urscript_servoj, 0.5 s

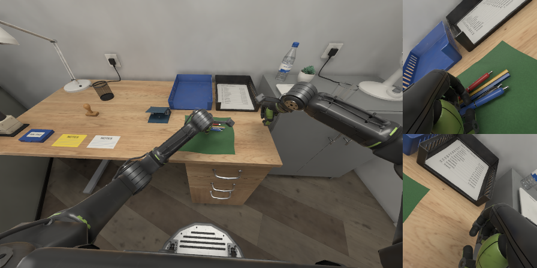R joints 79 53 -77 100 57 -70 51, 568 -254 816, 0 1 -100, 100 -3 0, 7, tips 18 31 107, 18 63 108, 6 44 74, -10 40 66, -22 39 59. L joints 46 5 -48 88 6 -83 46, 580 -4 735, 13 -1 -99, -99 4 -13, 0, tips 17 -36 106, 19 -56 108, 6 -45 65, -10 -41 58, -21 -41 52. Torso joints 263. Base. Camera 101 2 1230, 67 4 -74, 5 -100 0
servoj([1.3864, 0.9275, -1.3469, 1.7434, 0.9866, -1.2279, 0.8968]) # right
rq_move(235) # right
set_thumb([0.018, 0.031, 0.107]) # right
set_index([0.018, 0.063, 0.108]) # right
set_middle([0.006, 0.044, 0.074]) # right
set_ring([-0.010, 0.040, 0.066]) # right
set_little([-0.022, 0.039, 0.059]) # right
servoj([0.8027, 0.0864, -0.8381, 1.5319, 0.0966, -1.4568, 0.8010]) # left
rq_move(255) # left
set_thumb([0.017, -0.036, 0.106]) # left
set_index([0.019, -0.056, 0.108]) # left
set_middle([0.006, -0.045, 0.065]) # left
set_ring([-0.010, -0.041, 0.058]) # left
set_little([-0.021, -0.041, 0.052]) # left
set_torso([0.263])
set_base([0.000, 0.000, 0.0000])

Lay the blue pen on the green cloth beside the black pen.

set_thumb([0.018, 0.031, 0.106]) # right
set_little([-0.021, 0.039, 0.059]) # right
servoj([0.8028, 0.0904, -0.8353, 1.5338, 0.0998, -1.4562, 0.7982]) # left
set_thumb([0.018, -0.039, 0.105]) # left
set_index([0.019, -0.054, 0.106]) # left
set_middle([0.006, -0.044, 0.066]) # left
set_ring([-0.010, -0.041, 0.059]) # left
